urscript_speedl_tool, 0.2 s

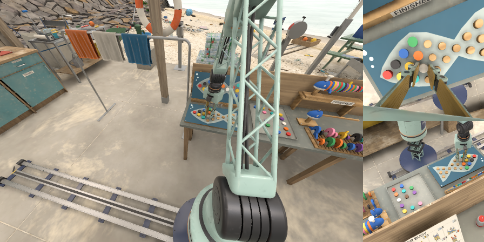R 228 728 754, 0 100 0, 73 0 -69, 30. Base. Camera 772, 0 73 68, 100 0 0

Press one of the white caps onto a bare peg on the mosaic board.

speedl(in_tool([0.000, -0.001, 0.004, 0.00, 0.00, 0.00]), a=5)
rq_move(254)
set_base([0.000, 0.000, 0.00])
